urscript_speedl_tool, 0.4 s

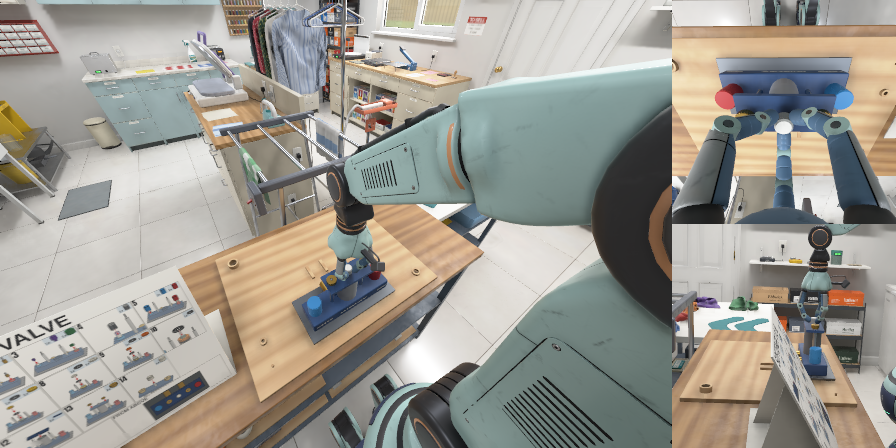R 30 461 319, 0 100 0, -100 0 -4, 17, tips 0 -16 146, 13 8 146, -16 9 145. Base. Camera 634, 0 69 72, 100 0 0

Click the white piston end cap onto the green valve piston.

speedl(in_tool([0.000, 0.000, 0.000, 0.00, 0.00, 0.00]), a=5)
rq_move(208)
set_thumb([0.000, -0.014, 0.001])
set_index([0.014, 0.009, 0.002])
set_middle([-0.008, 0.006, 0.001])
set_base([0.000, 0.000, 0.000])
